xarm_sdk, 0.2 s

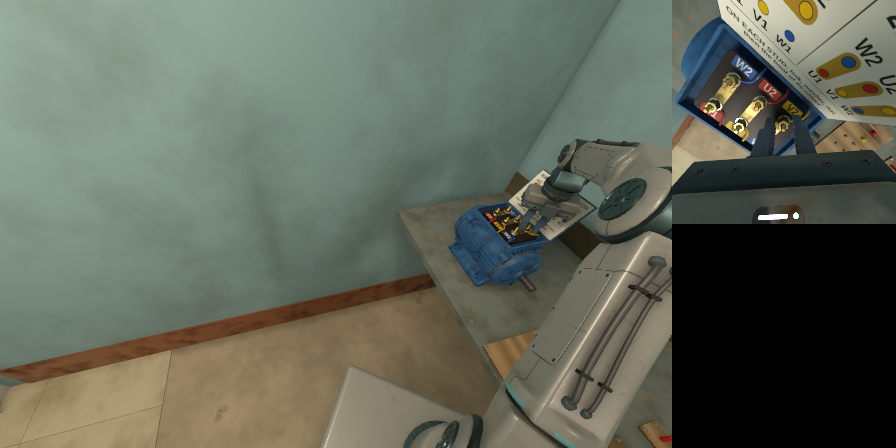R 672 -131 206, 1 0 -100, -10 -99 0, 22. Base. Camera -2 180 748, 64 26 -73, 38 -92 0
arm.set_servo_cartesian([671.6, -131.5, 206.5, 179.8, -0.4, -5.9])
arm.set_gripper_position(173)
base.move(0.0, 0.0, 0.0)

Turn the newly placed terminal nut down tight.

arm.set_servo_cartesian([670.9, -131.6, 206.6, 179.7, 0.0, 25.9])
